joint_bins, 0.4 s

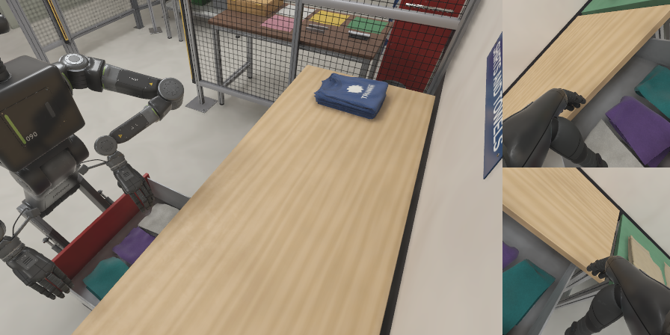R joints 43 82 -77 137 21 -57 76, 324 -293 883, 0 0 -100, 100 1 0, 96, tips 15 -12 123, 21 106 124, 4 106 125, -13 107 122, -28 103 103. L joints 72 31 -108 131 22 -83 96, 324 43 878, 1 0 -100, -97 24 -1, 96, tips 15 12 123, 21 -106 124, 4 -107 125, -12 -107 121, -28 -105 102. Torso joints 347. Base. Camera 1028 -361 1761, -33 61 -72, 88 47 0

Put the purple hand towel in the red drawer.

128 129 128 128 129 128 128 254 128 128 128 128 128 128 128 128 128 128 128 128 128 128 128 137 132 116 123 127 168 97 255 128 128 128 128 128 128 128 128 128 128 128 128 128 128 128 127 128 128 128
